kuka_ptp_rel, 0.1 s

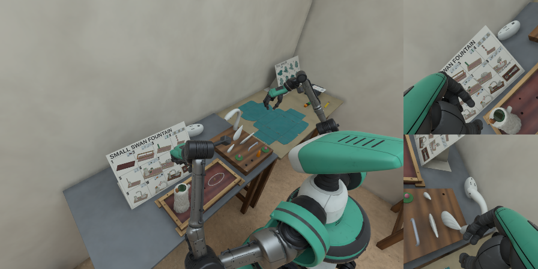R joints 82 65 -24 92 92 -101 -15, 508 -360 255, -1 -1 -100, 77 64 -1, 20, tips 15 29 124, 23 64 125, 6 64 125, -10 41 66, -22 39 60. L joints 101 69 -37 105 90 -105 19, 459 322 322, 0 0 -100, -97 25 -1, 12, tips 15 -28 124, 15 -66 126, 7 -43 74, -10 -40 66, -21 -39 60. Torso joints 170. Base. Camera 113 610 889, 52 -53 -67, -68 -73 4

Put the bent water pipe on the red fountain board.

R: GRIP(20.0)
L: GRIP(12.0)
SET_base({forward -7.9, left 20.2, turn_left -0.02})
